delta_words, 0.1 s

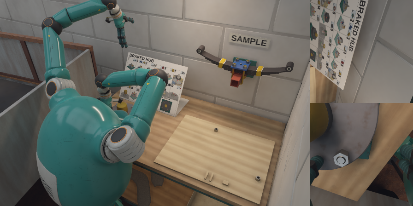R -273 893 1049, 1 100 0, 4 0 -100, 110, tips 0 -64 146, 12 62 147, -12 63 146. L -169 572 1396, 29 87 40, 26 -47 84, 126, tips 0 86 138, 12 -85 140, -12 -86 139. Base. Camera 1010, -2 61 79, 100 4 0

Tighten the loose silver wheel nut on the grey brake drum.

R near 9 tipaway 0 open 1t500500500i500500500m500500500 L right 0t500500500i500501501m500500500
